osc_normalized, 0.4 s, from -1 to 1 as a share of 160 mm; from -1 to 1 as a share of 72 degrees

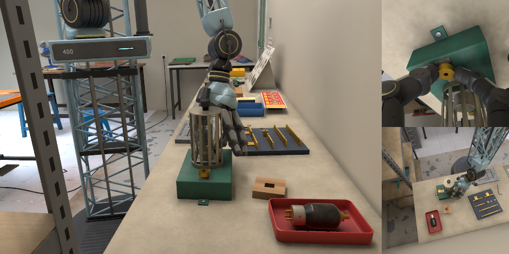R 514 389 74, 23 -22 -95, 67 74 -1, 17, tips 0 -20 175, 30 95 176, 0 20 177, -30 105 172. Base. Camera 1281 264 380, -95 9 -31, 11 99 -5

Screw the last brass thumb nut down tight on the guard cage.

[0.000, 0.000, 0.000, -0.001, 0.000, -0.065, 0.98, 0.000, 0.000, 0.000, 0.000, 0.000, 0.000, 0.000, 0.007, 0.007, 0.000, -0.006, 0.006, 0.000, 0.000, 0.000]
